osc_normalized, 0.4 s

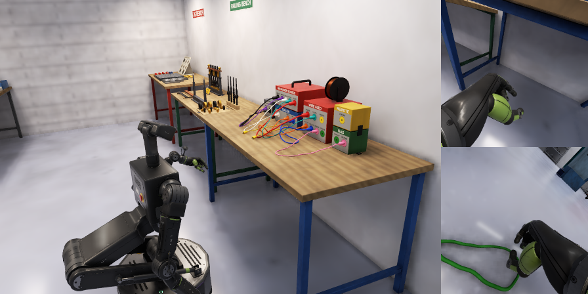R 83 -428 31, 6 -1 -100, -12 -99 0, 8, tips 18 31 106, 18 63 108, 6 44 74, -10 40 66, -22 39 59. L 460 352 579, 42 -66 -62, -85 -53 -1, 18, tips 15 -23 124, 15 -70 126, 6 -43 74, -10 -40 66, -21 -39 60. Base. Camera -385 -1443 1457, 45 83 -34, 87 -49 -5

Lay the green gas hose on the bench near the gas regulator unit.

[0.001, -0.004, -0.045, 0.000, 0.000, 0.000, 0.84, 0.000, 0.000, 0.000, 0.000, 0.000, 0.000, 0.000, 0.000, 0.000, 0.000, 0.000, 0.000, 0.000, 0.000, 0.000, 0.000, 0.000, 0.000, 0.000, 0.000, 0.000, 0.62, 0.000, 0.000, 0.000, 0.000, 0.000, 0.000, 0.000, 0.000, 0.000, 0.000, 0.000, 0.000, 0.000, 0.000, 0.000, 0.000, 0.000, 0.000]
